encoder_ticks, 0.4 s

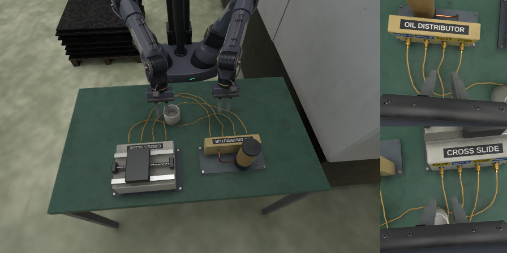R joints -28 30 -12 87 -25 52 28, 561 -113 1022, 35 -1 -94, 0 -100 1, 28. L joints -11 26 3 89 -32 52 27, 562 166 1023, 35 0 -94, 0 -100 0, 28. Torso joints 487. Base. Camera 1098 -37 1785, -51 5 -86, 9 100 0
1731,2395,1915,3036,1767,2636,2371,28,1922,2347,2082,3060,1687,2641,2351,28,487,0,0,2048

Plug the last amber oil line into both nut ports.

1699,2337,1911,3097,1753,2645,2399,28,1907,2286,2085,3119,1688,2653,2367,28,487,0,0,2048
